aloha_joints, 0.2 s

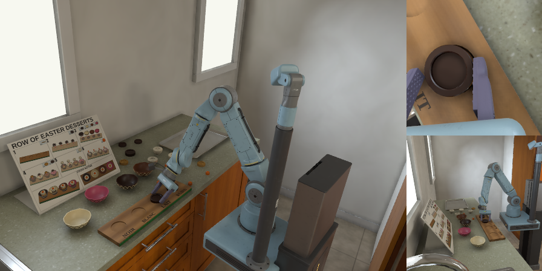R joints -3 29 19 133 93 32 17, 441 246 35, 17 68 -72, 97 -24 0, 61. Torso joints 511. Base. Camera -422 1034 884, 56 -71 -43, -76 -64 7
[-0.045, 0.505, 0.338, 2.314, 1.620, 0.562, 0.299, 0.84, 0.511, 0.000, 0.000, 0.000]

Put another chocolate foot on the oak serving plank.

[-0.036, 0.484, 0.344, 2.305, 1.567, 0.560, 0.362, 0.84, 0.511, 0.000, 0.000, 0.000]
